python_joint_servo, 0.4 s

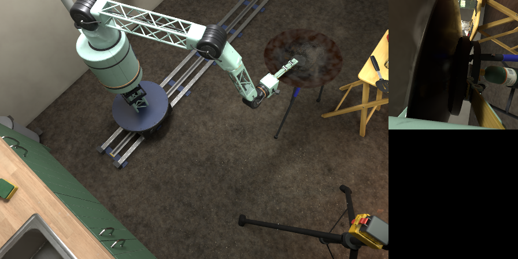R joints 58 90 65 -59 -82 -70, 842 -745 747, 100 2 8, 8 -2 -100, 49. Torso joints 148. Base. Camera -123 -1192 1981, 18 37 -91, 78 -61 -10
arm.servo_j([1.006, 1.574, 1.135, -1.034, -1.428, -1.224])
arm.gripper.move(0.049)
torso.move(0.148)
base.move(0.000, 0.000, 0.000)

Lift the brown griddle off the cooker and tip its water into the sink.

arm.servo_j([0.995, 1.620, 1.079, -0.980, -1.520, -1.215])
arm.gripper.move(0.001)
torso.move(0.149)
base.move(0.000, 0.000, 0.001)
